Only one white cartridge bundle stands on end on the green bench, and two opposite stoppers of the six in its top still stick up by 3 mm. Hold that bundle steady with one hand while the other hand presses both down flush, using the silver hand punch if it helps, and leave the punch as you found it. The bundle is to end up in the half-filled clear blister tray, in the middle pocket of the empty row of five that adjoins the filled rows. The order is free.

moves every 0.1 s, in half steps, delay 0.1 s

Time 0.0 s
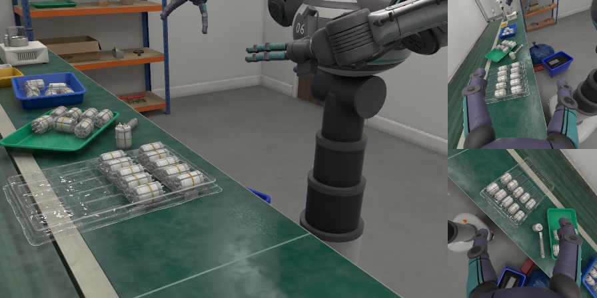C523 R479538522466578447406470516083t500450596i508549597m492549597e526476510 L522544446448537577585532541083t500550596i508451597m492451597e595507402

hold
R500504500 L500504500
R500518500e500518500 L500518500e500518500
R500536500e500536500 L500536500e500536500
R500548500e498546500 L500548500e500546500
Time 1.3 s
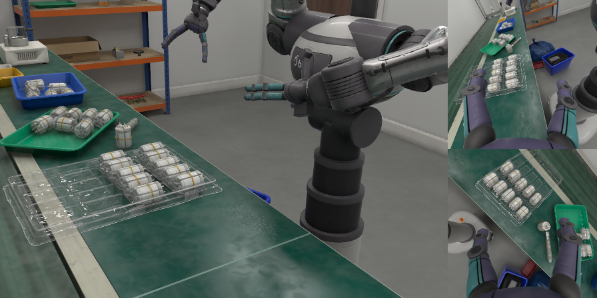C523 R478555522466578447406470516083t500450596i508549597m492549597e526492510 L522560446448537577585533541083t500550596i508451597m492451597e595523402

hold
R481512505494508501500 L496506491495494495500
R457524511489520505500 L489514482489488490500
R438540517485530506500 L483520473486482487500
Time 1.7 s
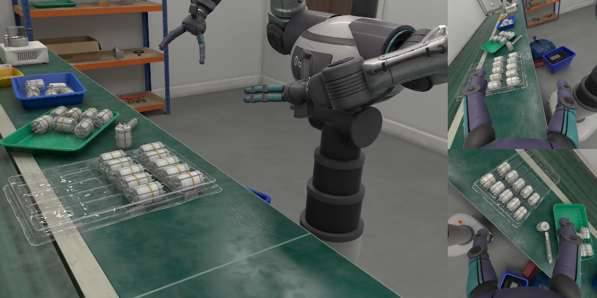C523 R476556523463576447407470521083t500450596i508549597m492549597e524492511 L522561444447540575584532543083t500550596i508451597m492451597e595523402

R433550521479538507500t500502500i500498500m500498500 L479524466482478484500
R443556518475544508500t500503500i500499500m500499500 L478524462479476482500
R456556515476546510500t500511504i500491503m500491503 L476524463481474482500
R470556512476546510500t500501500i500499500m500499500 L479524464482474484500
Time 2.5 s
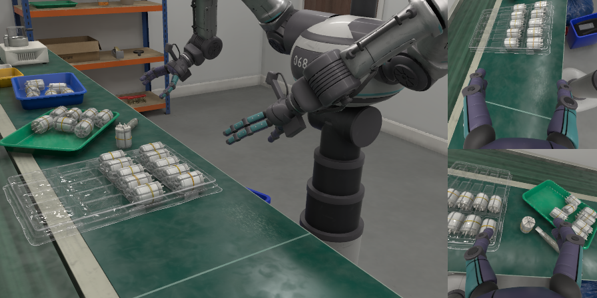C523 R459579528425553460443478579072t500458597i508542597m492542597e497504523 L512572429441570539573526563083t500550596i508451597m492451597e584510409

R506558499475546508500t500502500e452568514 L476524463481476482500
R505560495475546508500t500502500i500496500m500496500e456574513 L477526465479474482500
R502558493477544508500t500502500i500495500m500495500e462576513 L479526466482476484500
R501546496481536507500t500503500e473562509 L483520471486482487500
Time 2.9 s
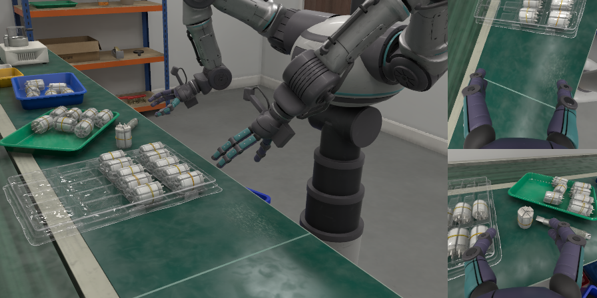C523 R460592528412542480474492596065t500461596i508537597m492537597e486519525 L507578420445582518564527572083t500550596i508451597m492451597e572505416

R499532496487526505500t500503500 L487514481489486490500
R499520496493516504500t500503500 L493508489492492494500
R498510499496508501500t500509500i500492500m500492500 L497502495
R500502498498502500500t500519498i500484499m500484499
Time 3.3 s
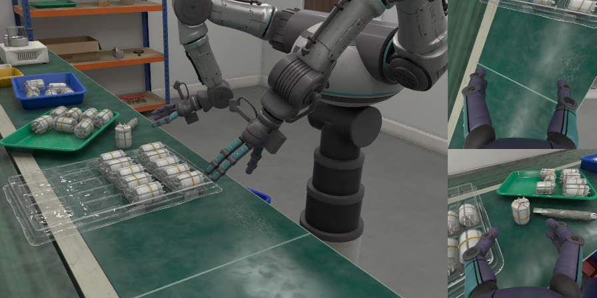C523 R460599527408538492491499600057t500465596i508533597m492533597e482529526 L505581416450586508560528575083t500550596i508451597m492451597e564503422

Rt500499500i500501500m500501500 L502500500500498500500
R500500500i500507500m500507500
hold
hold
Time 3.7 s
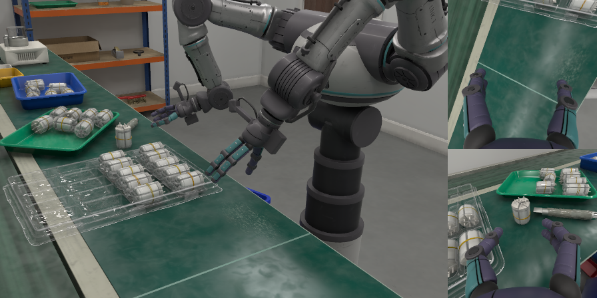C523 R459599527408537492491500600052t500468596i508531597m492531597e482530526 L505581416450586507559528576083t500550596i508451597m492451597e564503422

hold
R483514498499500504500
R462530495500500508500t500501500i500499500m500499500
R443538494499500513500
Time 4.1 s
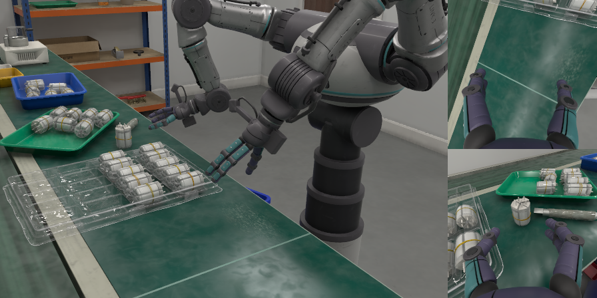C523 R457601527407535492491500600057t500466596i508533597m492533597e482531526 L505581416450586507559528576083t500550596i508451597m492451597e564503422

R436536491499500513500t500502500i500498500m500498500
R443526494500500508500t500505500i500496500m500496500
R456516496499500504500t500517498i500487500m500487500 L500500500
R471510499t500501500i500498500m500498500
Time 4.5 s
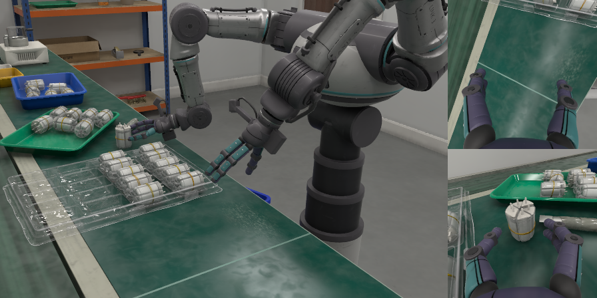C523 R444607525404528492491500600050t500470596i508530597m492530597e481539526 L505581416450586507559528576083t500550596i508451597m492451597e564503422

R481506498t500507499i500493499m500493499
Rt500493500i500505500m500505500
hold
hold
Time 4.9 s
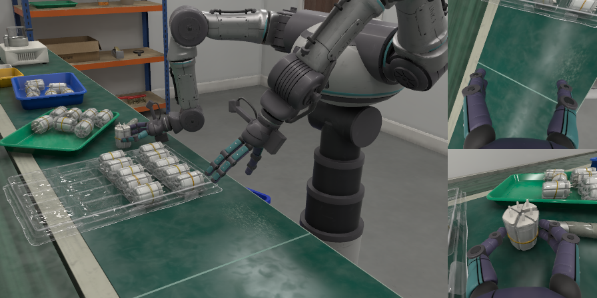C523 R441609525404528491491500600042t500473596i508527597m492526597e480541527 L505581416450586507559528576083t500550596i508451597m492451597e564503422

Rt500505500i500495500m500495500
Rt500507500i500492500m500492500
Rt500505500i500490500m500490500
Rt500505500i500495500m500495500
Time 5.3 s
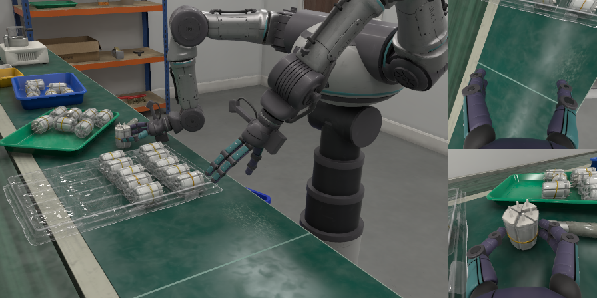C523 R441609525404528491491500600038t500475596i508524597m492524597e480541527 L505581416450586507559528576083t500550596i508451597m492451597e564503422

Rt500502500i500499500m500499500
Rt500519495i500488497m500489497
Rt500532484i500476491m500476491
Rt500538474i500467484m500468484
Rt500536475
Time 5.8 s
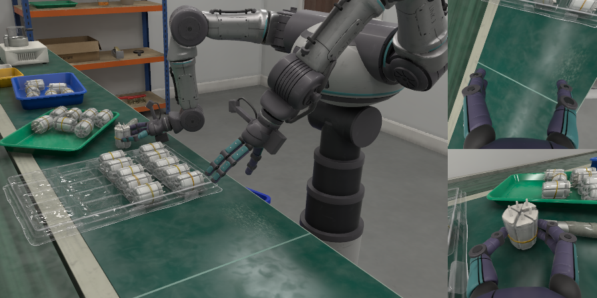C523 R441609525404528491491500600033t500478596i508522597m492521597e480541527 L505581416450586507559528576083t500550596i508451597m492451597e564503422

Rt500536475i500466483m500467483
Rt500535476i500465483m500466483
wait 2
R500484500
R503466497
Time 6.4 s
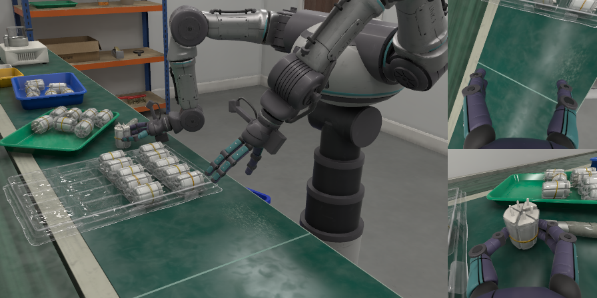C523 R441609525404528491491500600031t500480595i508523597m492521597e480541527 L505581416450586507559528576083t500550596i508451597m492451597e564503422

R513448486500490500500
R524440471500478500500e513442486
R543448450500470502500e516452473
R559462430500466502500
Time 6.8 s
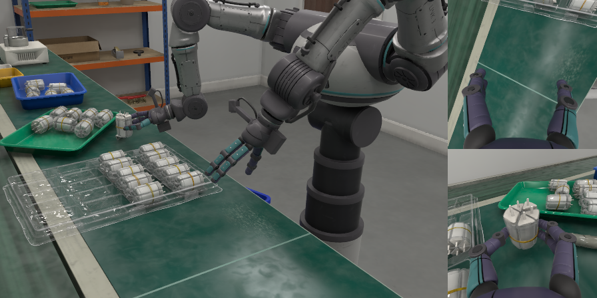C523 R444599522405528484484500599031t500480595i508523597m492521597e482531526 L505581416450586507559528576083t500550596i508451597m492451597e564503422

R565474420500464500500
R569484419500462500500
R571490419500462500500
R569494419500462500500
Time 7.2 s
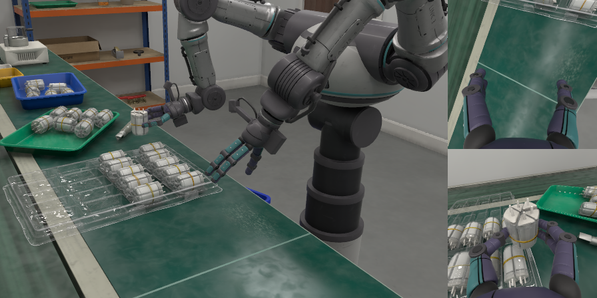C523 R457593505413528460458500591031t500480595i508523597m492521597e485526518 L505581416450586507559528576083t500550596i508451597m492451597e564504422

R568498417500462500500e521506450
R568500417500462500500e524506447 L500500502
R570502417500462500500e526506448 L501504506
R570502417498464500500e529506452 L503508512
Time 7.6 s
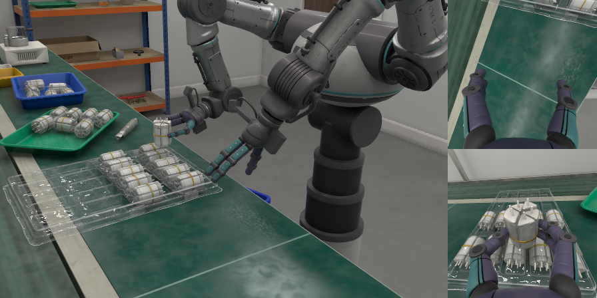C523 R472592487427528438435499576031t500480595i508523597m492521597e490527508 L505581416450586507559528576083t500550596i508451597m492451597e564503422

R568504417500464500500e530504455 L504512517
R568506417500462500500e533504457 L508516523
R569510419500462498500e523510469 L510516524
R567514420500462498500e514516480 L510516522
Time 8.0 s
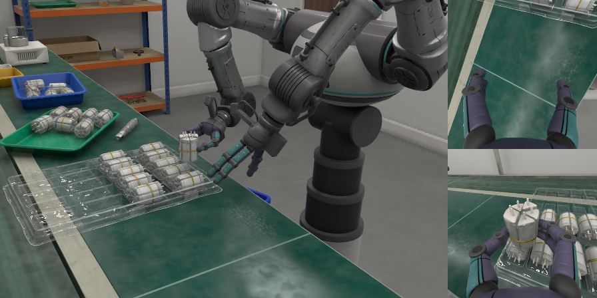C523 R487593469447528420417500555031t500480595i508523597m492521597e496528498 L506584420450586507559528576083t500550596i508451597m492451597e563504422

R565522420500462500500e500526490 L508516523500502500500
R563530423500464500500e491540496 L508518523
R551538438500476500500e494552493 L506518523
R535542458498486500500e495558495 L501518522
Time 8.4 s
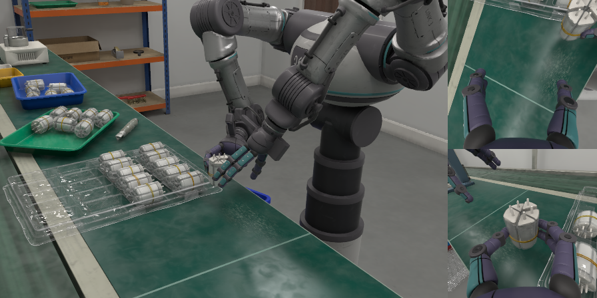C523 R502598451471528409405500531031t500480595i508523597m492521597e497534495 L508587425450586508560528575083t500550596i508451597m492451597e562505421

R521540476e497552497 L498520523
R508534490500498500500 L495520520
R503524497 L496516516
R500514500 L494512510
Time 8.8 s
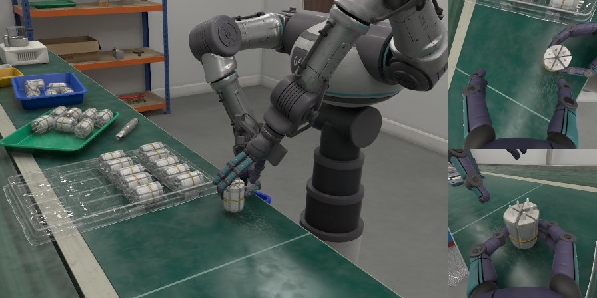C523 R507607445477527407403500524031t500480595i508523597m492521597e497544494 L507592429450586508560528575083t500550596i508451597m492451597e558508421

R500506502
L497502503
hold
hold
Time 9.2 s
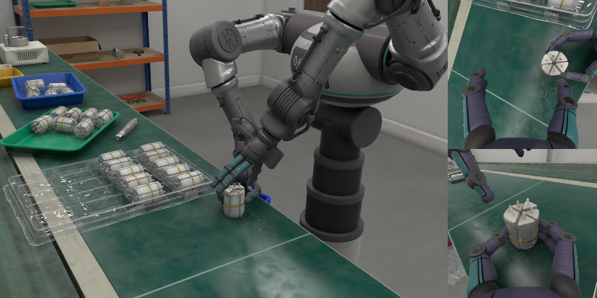C523 R507609445477528407403500524031t500480595i508523597m492521597e497546494 L506593431450586508560528575083t500550596i508451597m492451597e557509422

hold
L491502515
L482504525
L484508520
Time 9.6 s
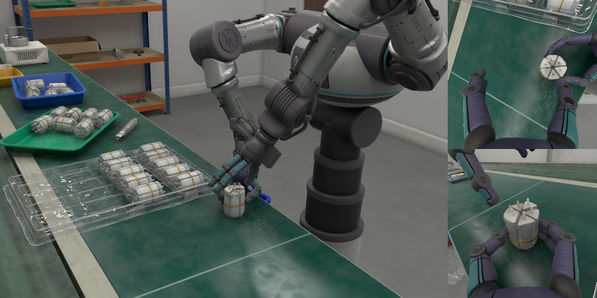C523 R507609445477528407403500524031t500480595i508523597m492521597e497546494 L505594433450586508560528575083t500550596i508451597m492451597e556509422

L492512510
Rt500535477i500465482 L499514504
L500514502
L500518500
